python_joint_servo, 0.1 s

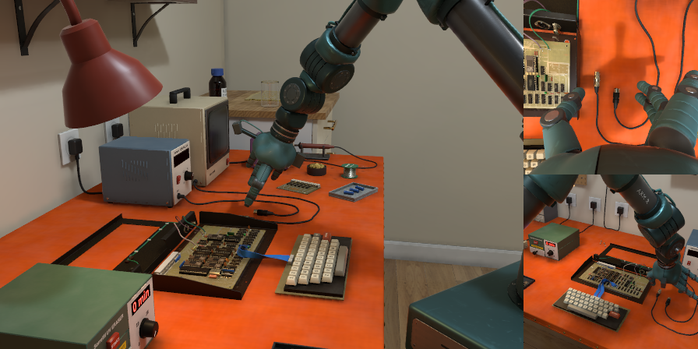R joints -6 40 104 -14 13 51, 668 148 69, 36 28 -89, 76 -65 10, 82, tips 0 -51 145, 35 103 129, 12 49 147, -12 49 147, -35 103 129. Camera -307 740 429, 81 -51 -27, -53 -85 0
arm.servo_j([-0.103, 0.691, 1.813, -0.251, 0.221, 0.895])
arm.gripper.move(0.082)
arm.move_thumb(0.000, -0.051, 0.145)
arm.move_index(0.035, 0.103, 0.129)
arm.move_middle(0.012, 0.049, 0.147)
arm.move_ring(-0.012, 0.049, 0.147)
arm.move_little(-0.035, 0.103, 0.129)

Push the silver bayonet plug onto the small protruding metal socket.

arm.servo_j([-0.154, 0.740, 1.712, -0.160, 0.341, 0.864])
